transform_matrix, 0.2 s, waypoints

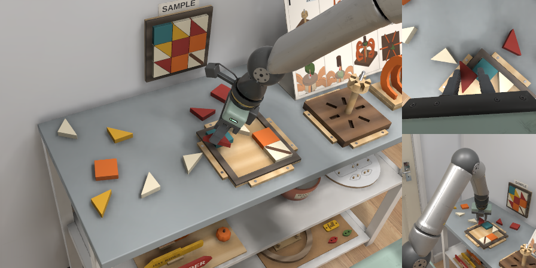R 534 208 61, 25 24 -94, 70 -71 0, 34. Camera -87 681 823, 58 -40 -70, -50 -86 8
matrix: 0.665 0.705 0.248 0.534 0.662 -0.710 0.241 0.208 0.346 0.004 -0.938 0.061; gripper: 0.034

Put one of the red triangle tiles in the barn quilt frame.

matrix: 0.668 0.703 0.246 0.497 0.661 -0.711 0.239 0.188 0.343 0.003 -0.939 0.057; gripper: 0.028
